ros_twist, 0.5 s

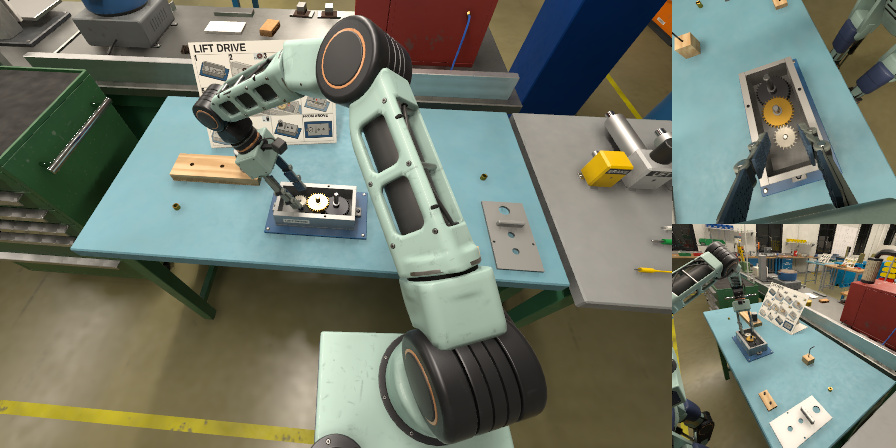R 474 256 83, -5 -47 -88, -99 10 0, 50. Base. Camera -10 137 693, 54 2 -84, 3 -100 0

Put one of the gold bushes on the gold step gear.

twist: {linear: {x: -0.002, y: 0.113, z: 0.056}, angular: {x: 0.26, y: 0.19, z: 0.76}}
gripper: {position: 0.047}
cmd_vel: {linear: {x: 0.000, y: 0.000}, angular: {z: 0.000}}
